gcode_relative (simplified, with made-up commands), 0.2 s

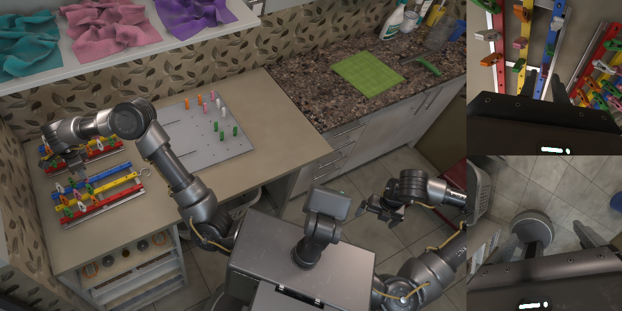R 386 -244 882, 0 0 -100, 0 -100 0, 110. L 141 786 947, 0 0 -100, 62 78 0, 30. Base. Camera -297 114 1977, 56 16 -81, 34 -94 6

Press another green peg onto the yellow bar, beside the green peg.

T2 G91 G1 X14.2 Y-14.3 Z14.2 A0.1 B-0.1 C-2.0 S30.0
